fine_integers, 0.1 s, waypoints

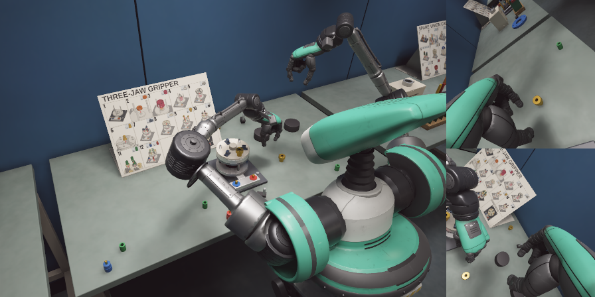R 520 -159 335, -1 0 -100, 84 54 -1, 21, tips 16 22 125, 15 71 126, 6 44 74, -10 40 66, -22 39 60. L 500 -56 123, -1 -3 -100, -14 99 -3, 24, tips 15 -20 125, 15 -73 125, 6 -44 74, -10 -40 66, -22 -39 59. Base. Camera -258 560 840, 69 -38 -62, -47 -88 2
51967,-15872,33479,-15038,-27535,59,2091,1554,2166,12456,1512,7134,12572,646,4378,7409,-1009,4024,6586,-2157,3880,5954,50000,-5637,12279,2135,-31268,439,2356,1459,-2009,12468,1529,-7347,12529,648,-4385,7394,-1010,-3983,6593,-2174,-3905,5942,0,0,0

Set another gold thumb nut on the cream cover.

51920,-15877,33539,-15036,-27536,46,2122,1587,2133,12456,1548,7182,12571,642,4394,7424,-1013,4033,6549,-2133,3876,5960,50288,-11461,7279,7262,-30554,85,2305,1406,-1986,12446,1539,-7284,12526,645,-4359,7351,-1010,-3985,6507,-2155,-3905,5945,7,-1,2
